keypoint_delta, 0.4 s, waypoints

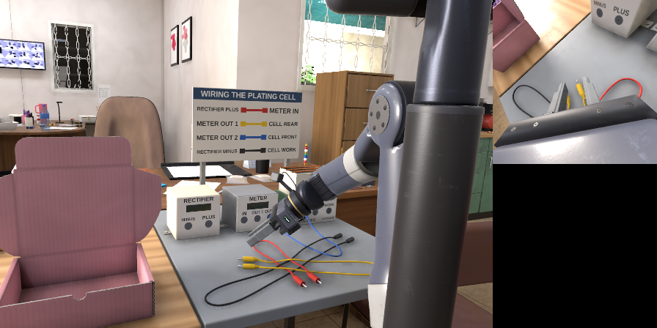R 29 332 831, -74 67 9, 14 3 99, 32. Base. Camera 396, 1 18 98, 100 -3 0

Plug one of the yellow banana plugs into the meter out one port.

R501547502 B500500500
